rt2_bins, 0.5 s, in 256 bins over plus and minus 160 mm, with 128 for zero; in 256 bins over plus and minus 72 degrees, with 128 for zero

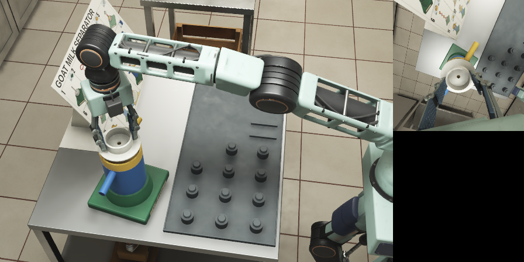R 704 20 1106, 0 0 -100, -82 -58 0, 66. Base. Camera 391 713 2028, 11 -62 -78, -99 -16 -2

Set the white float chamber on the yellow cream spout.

0 129 128 116 128 128 127 144 128 128 128
